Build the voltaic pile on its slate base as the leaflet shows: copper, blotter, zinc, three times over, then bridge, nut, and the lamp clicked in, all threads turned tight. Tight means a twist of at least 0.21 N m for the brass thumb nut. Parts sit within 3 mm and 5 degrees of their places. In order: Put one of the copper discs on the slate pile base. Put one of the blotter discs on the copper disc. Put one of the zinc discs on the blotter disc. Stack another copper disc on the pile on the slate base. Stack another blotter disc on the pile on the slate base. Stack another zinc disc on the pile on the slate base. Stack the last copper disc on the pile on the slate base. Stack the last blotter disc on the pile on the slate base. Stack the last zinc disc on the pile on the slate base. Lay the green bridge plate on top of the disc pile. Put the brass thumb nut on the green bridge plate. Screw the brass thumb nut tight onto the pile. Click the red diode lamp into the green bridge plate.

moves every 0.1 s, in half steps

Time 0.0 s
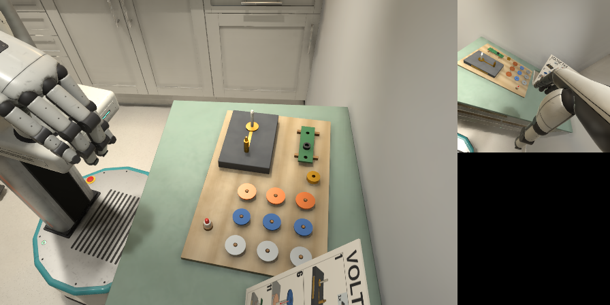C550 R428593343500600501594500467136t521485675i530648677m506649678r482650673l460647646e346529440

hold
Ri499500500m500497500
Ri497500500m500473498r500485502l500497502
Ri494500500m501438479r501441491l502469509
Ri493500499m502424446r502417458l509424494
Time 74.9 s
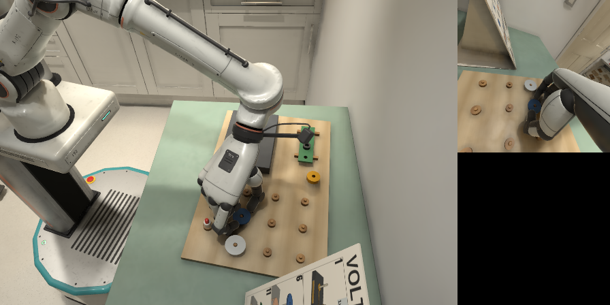C550 R500664339511599489433500426018t524538654i524593656m509562601r486557590l470556581e421557400

Rt500502500m500500496r500501497l500501498
Rt500502500r500501497l500501498
Rm500501498r500501498l500501498
Rt500502500i500497500m500501498
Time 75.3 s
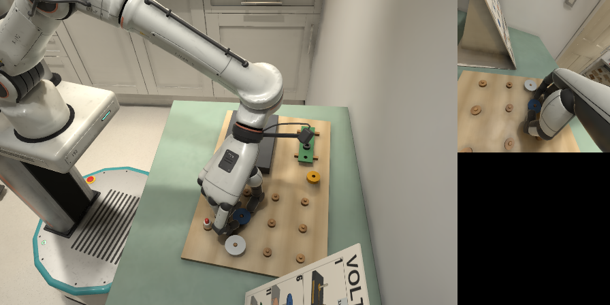C550 R500664339512599489433500426018t524538654i524593656m509562597r486558586l470557578e421557400

R499494502r500501499
R499490502t500503499
R497484500i501496498m500500499r499501499l500500499
R499478502t500503499
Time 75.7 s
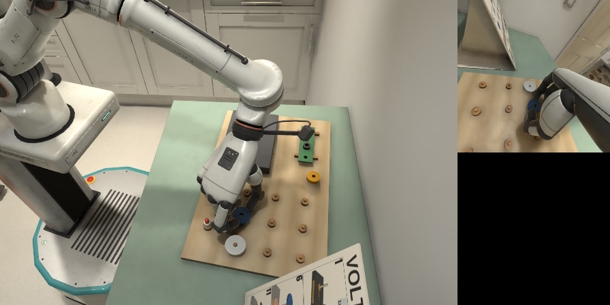C550 R500662339512599489433500426017t524539654i524592657m509563595r486559585l469558577e421556400

R499464504t500502500i501497499
R501448513m500500501l501500500
R503434534r500500501
R505432558t500503499i500498499l501499501
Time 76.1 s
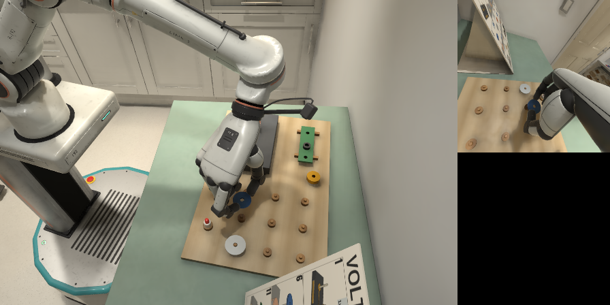C550 R501651344512599490433500426017t524539655i525592657m509563596r486559585l469558577e418553402

R509440576
R511454587i500497499
R512470593t500504499m500500499r500500499l501501499
R511478597i501496499r500500498
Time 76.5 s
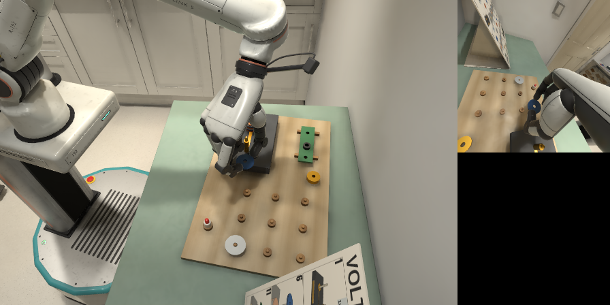C550 R503642363512599489433500426017t524539655i524592657m509563596r486559585l470557577e416549410

R511484600t501505499m500500497r500501497l500501498
R511488600t501505498r500501497l500501498
R511494600m500500497
R513498601503500500500l501500499
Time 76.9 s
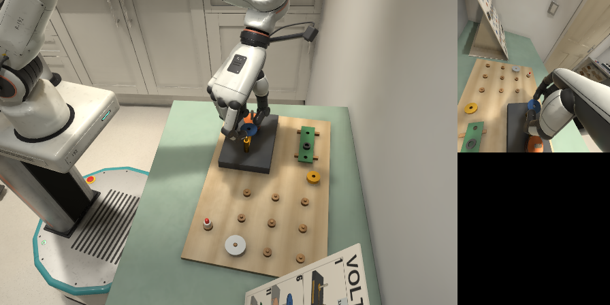C550 R506639385512599488433499426017t524539655i525592657m509563592r486560582l469558575e417549418

R511502594
R511504590
R508506567
R505504548
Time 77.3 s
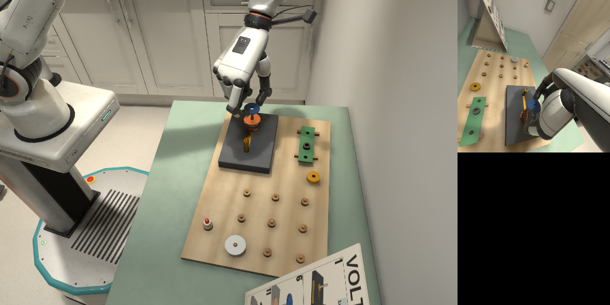C550 R508640402512599489433499426017t524539655i525592657m509563592r486560582l469558575e419552425

R501502523
Rt500503499m500500501
Ri500497499m500500502r500500501l500500501
Rm500500503r500499502l500499502
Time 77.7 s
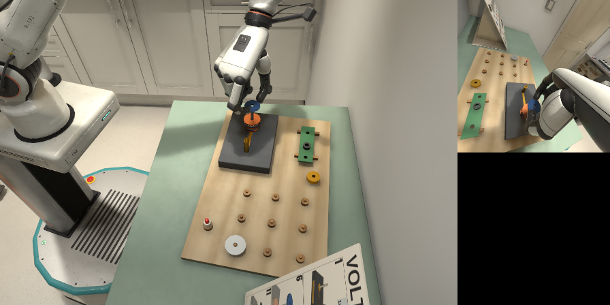C550 R509641404512599489433500426017t524539655i525592657m509563593r486560583l469558575e420553426

Rm500500503
Rr500500502l501499502
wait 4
R497496498
hold
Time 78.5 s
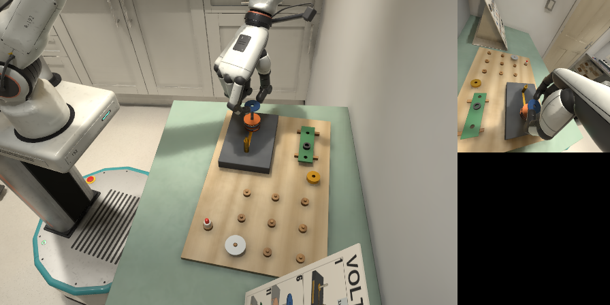C550 R509641404512599489433500426017t524539655i524592657m509563596r486559585l470557577e420552426

R497498498
hold
hold
R497506498
R495512496
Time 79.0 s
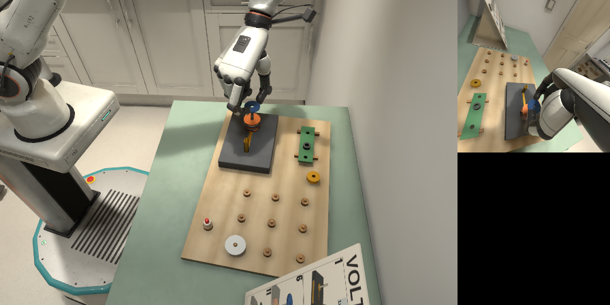C550 R508642404512599489433500426017t524539655i524592657m509563596r486559585l470557577e420553426

R497514498
R498512499
R498512499
R497514498
